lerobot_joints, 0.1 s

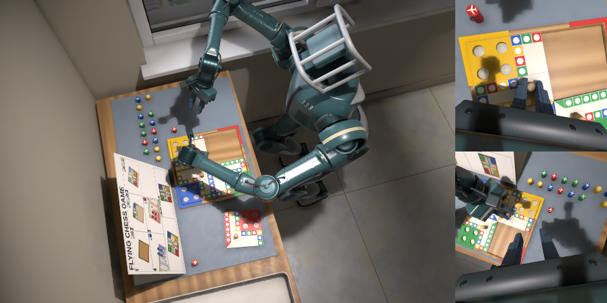R joints 123 40 -105 107 -80 70 40, 492 -113 213, 38 18 -91, 44 -90 0, 32. L joints 83 14 -83 60 -76 85 -73, 534 8 43, -20 -34 -92, -88 48 1, 15. Torso joints 247. Base. Camera 592 671 1576, -11 -38 -92, -95 31 -2
{"right_j1.pos": 123.0, "right_j2.pos": 39.7, "right_j3.pos": -104.8, "right_j4.pos": 106.6, "right_j5.pos": -80.1, "right_j6.pos": 70.4, "right_j7.pos": 40.3, "right_grip.pos": 29, "left_j1.pos": 83.3, "left_j2.pos": 13.5, "left_j3.pos": -82.9, "left_j4.pos": 60.4, "left_j5.pos": -76.0, "left_j6.pos": 85.0, "left_j7.pos": -72.8, "left_grip.pos": 14, "t1.pos": 246.7, "forward.pos": 0.0, "left.pos": 0.0, "turn_left.pos": 0.0}

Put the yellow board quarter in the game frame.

{"right_j1.pos": 122.9, "right_j2.pos": 39.7, "right_j3.pos": -104.8, "right_j4.pos": 106.6, "right_j5.pos": -80.1, "right_j6.pos": 70.4, "right_j7.pos": 40.3, "right_grip.pos": 29, "left_j1.pos": 82.5, "left_j2.pos": 13.8, "left_j3.pos": -82.4, "left_j4.pos": 60.0, "left_j5.pos": -75.6, "left_j6.pos": 84.4, "left_j7.pos": -73.8, "left_grip.pos": 0, "t1.pos": 246.7, "forward.pos": 0.0, "left.pos": 0.0, "turn_left.pos": 0.0}
